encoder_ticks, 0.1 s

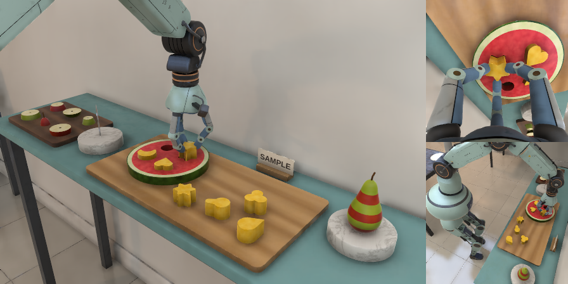R joints 11 48 74 2 51 -117, 586 -115 68, 0 0 -100, -25 97 1, 29, tips 0 -22 146, 20 12 146, -20 11 146. Torso joints 279. Base. Camera -213 -426 489, 86 27 -44, 29 -96 0
2171,2592,2885,2072,2633,722,29,0,-22,146,20,12,146,-20,11,146,279,0,0,2048

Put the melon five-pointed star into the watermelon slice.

2171,2598,2886,2072,2625,723,14,0,-16,144,13,7,143,-13,7,143,279,0,0,2048
